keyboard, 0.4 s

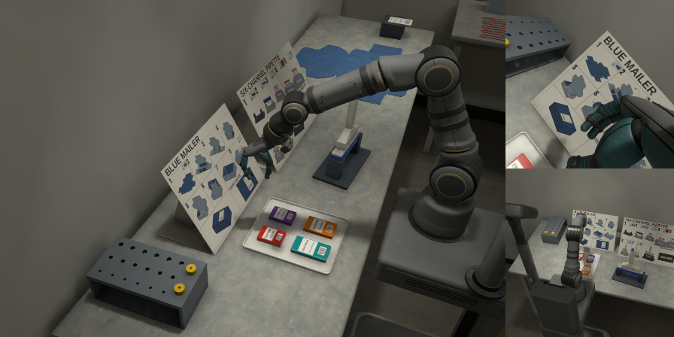R 26 780 938, 12 99 -10, -96 14 24, 32, tips 13 17 104, 20 61 105, 6 62 106. Base. Camera 991, 1 63 78, 100 -2 0

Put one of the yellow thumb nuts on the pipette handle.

> a54 f26 s75 i2 q3 j2
